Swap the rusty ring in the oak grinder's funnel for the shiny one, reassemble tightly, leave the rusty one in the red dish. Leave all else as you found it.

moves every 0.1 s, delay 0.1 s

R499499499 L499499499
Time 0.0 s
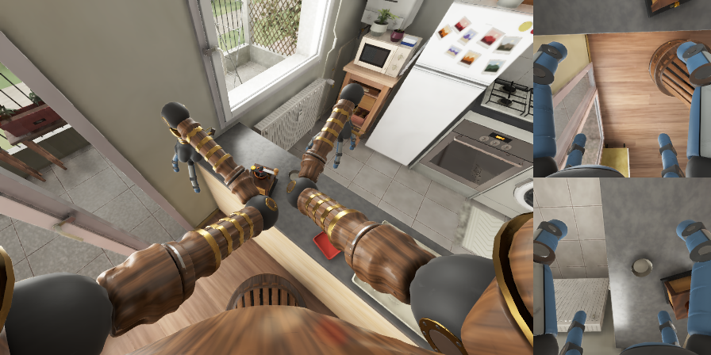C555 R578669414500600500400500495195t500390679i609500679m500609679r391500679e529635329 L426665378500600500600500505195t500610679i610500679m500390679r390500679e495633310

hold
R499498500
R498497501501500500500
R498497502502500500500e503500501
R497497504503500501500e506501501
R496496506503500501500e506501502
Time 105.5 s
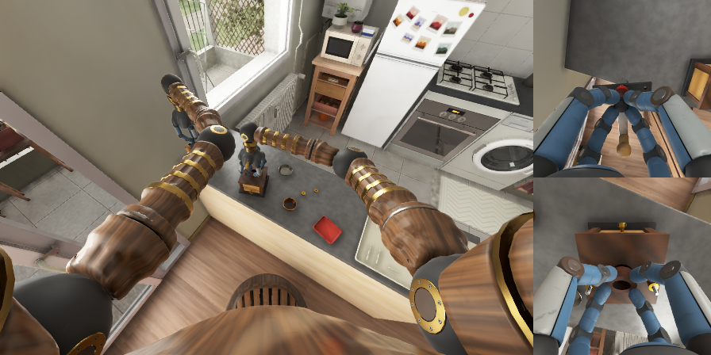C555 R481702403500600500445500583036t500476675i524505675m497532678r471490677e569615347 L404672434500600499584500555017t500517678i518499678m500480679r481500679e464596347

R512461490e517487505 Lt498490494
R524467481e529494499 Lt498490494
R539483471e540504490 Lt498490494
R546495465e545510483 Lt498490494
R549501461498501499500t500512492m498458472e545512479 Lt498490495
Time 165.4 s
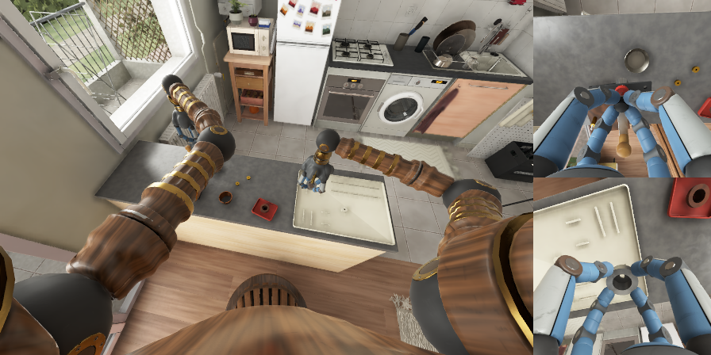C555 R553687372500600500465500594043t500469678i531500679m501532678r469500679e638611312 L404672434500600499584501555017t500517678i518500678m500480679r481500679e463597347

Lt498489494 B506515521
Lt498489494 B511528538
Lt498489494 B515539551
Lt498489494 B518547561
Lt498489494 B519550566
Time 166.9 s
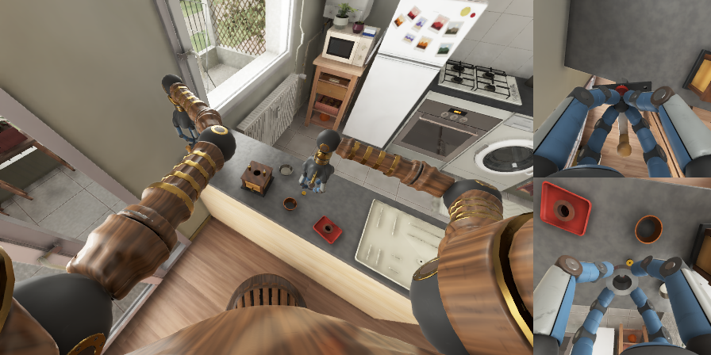C555 R553687372500600500465500594043t500469678i531500679m500532678r469500679e637611312 L404671434500600500584501554017t500517678i517500678m500480679r481500679e461597347

Lt498489494
Lt498489494
Lt498489494
Lt498489494
Lt498489494
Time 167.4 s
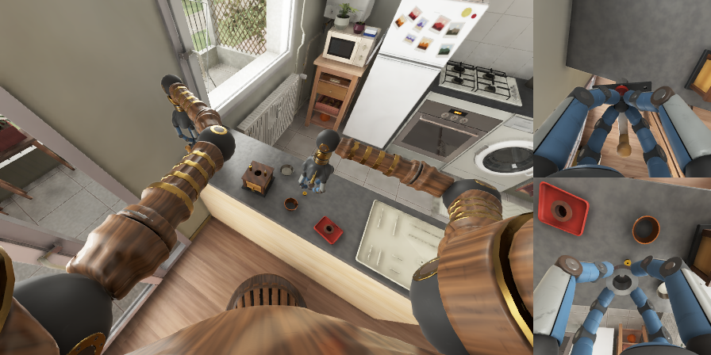C555 R554687372500600500465500594043t500469678i531500679m500532678r469500679e639611311 L405672434500600499584500555017t500517678i518500678m500480679r481500679e463597347

R496495500 Lt498489494
R489488503 Lt498489494
R478488509 Lt498489494r529490480
R465496515 Lt498489494
R457501520e463502536 Lt498489494
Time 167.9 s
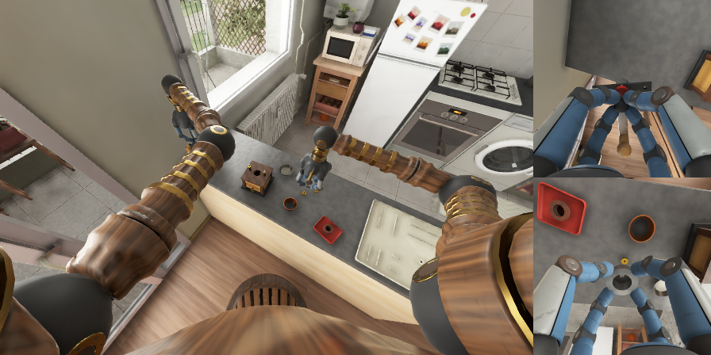C555 R547684376500600500465500594043t500469678i531500679m500532678r469500679e631611319 L404672435500600500584501555017t500517678i518500678m500480679r481500679e462597347

R454503522e460501536 Lt498489494
R453502522e458501533 Lt498489494
R453502521e456501531 Lt498489494
R454502521e456499529 Lt498489494
R454503521e455498526 Lt498489494
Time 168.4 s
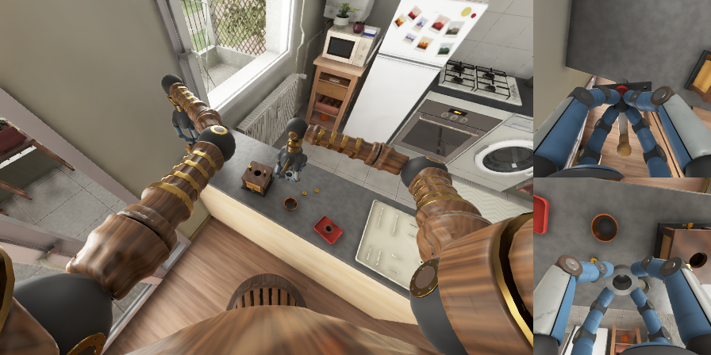C555 R525685387500600499465501594043t500469678i531500679m500532678r469500679e614611333 L405672434500600500584500555017t500517678i518500678m500480679r481500679e463597347

R454502521e453497524 Lt498489494
R454502521e451497522 Lt498489494
R455503521e451496520 Lt498489494
R456502521e451495517 Lt498489494
R463503518e456496513 Lt498489494
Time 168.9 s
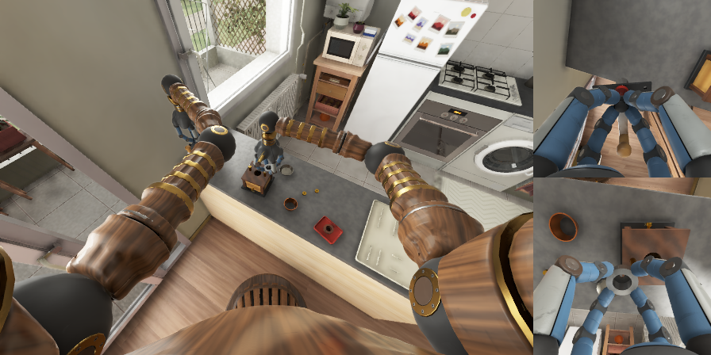C555 R500688399501600499465501594043t500469678i531500679m500532678r469500679e589609346 L405672434500600500584500555017t500517678i518500678m500480679r481500679e463597347

R474505512e467497508 Lt498489494
R486504506 Lt498489494
R496501502 Lt498489494
Lt498489494
Ri485501494m498486494r516498493 Lt498489493
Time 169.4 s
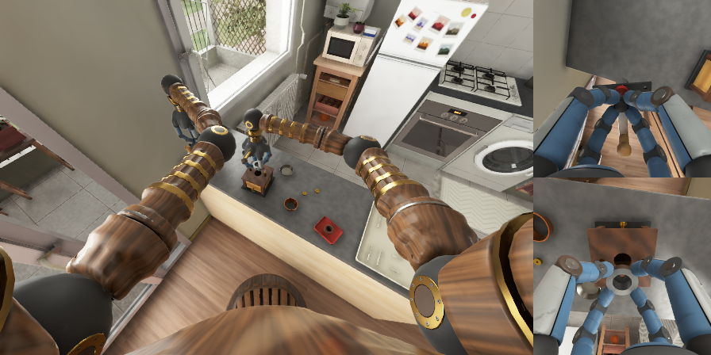C555 R487690405501600499465501594043t500469678i531500679m500532678r469500679e575608350 L405672434500600500584500555017t500517678i518500678m500480679r481500679e464597346

Lt498489494
Lt498489494
Lt498489494
R500499499 Lt498489494
R500499499 Lt498489494
